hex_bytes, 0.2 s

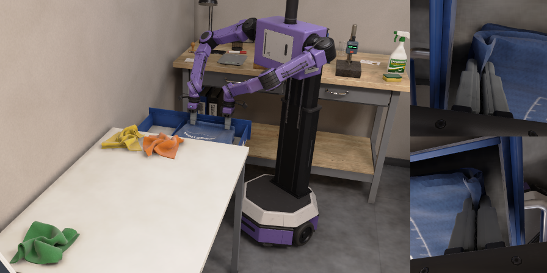R -50 1084 2278, -3 100 -8, 28 9 96, 7. L 144 1084 2222, -2 100 -9, -27 -9 -96, 7. Base. Camera 1159, 1 46 89, 100 -2 0

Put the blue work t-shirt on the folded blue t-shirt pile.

8057FC82C800800800ED87FA80A835800800800ECD800800800
